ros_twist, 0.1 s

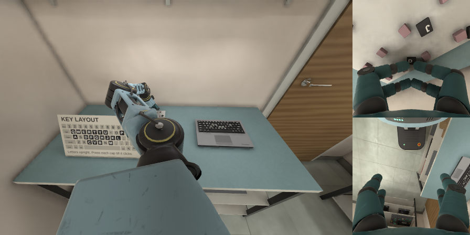R 285 -7 1236, 0 0 -100, 0 100 0, 112, tips 19 -66 131, 19 66 131, -19 66 131, -19 -66 131. L 52 797 807, 22 16 -96, -59 81 0, 5, tips 19 11 109, 19 -11 109, -19 -6 107, -19 6 107. Base. Head 77 42. Camera 69 84 1374, 16 72 -68, 98 -22 0

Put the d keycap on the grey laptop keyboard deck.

right_twist: {linear: {x: 0.000, y: 0.000, z: 0.000}, angular: {x: 0.00, y: 0.00, z: 0.00}}
right_gripper: {position: 0.112}
right_thumb: {thumb_x: 0.000, thumb_y: 0.000, thumb_z: 0.000}
right_index: {index_x: 0.000, index_y: 0.000, index_z: 0.000}
right_middle: {middle_x: 0.000, middle_y: 0.000, middle_z: 0.000}
right_ring: {ring_x: 0.000, ring_y: 0.000, ring_z: 0.000}
left_twist: {linear: {x: 0.023, y: -0.019, z: 0.058}, angular: {x: -0.02, y: -0.03, z: -0.13}}
left_gripper: {position: 0.000}
left_thumb: {thumb_x: 0.000, thumb_y: 0.000, thumb_z: 0.000}
left_index: {index_x: 0.000, index_y: 0.000, index_z: 0.000}
left_middle: {middle_x: 0.000, middle_y: 0.000, middle_z: 0.000}
left_ring: {ring_x: 0.000, ring_y: 0.000, ring_z: 0.000}
cmd_vel: {linear: {x: 0.000, y: 0.000}, angular: {z: 0.00}}
head: {pan: 0.00, tilt: 0.00}
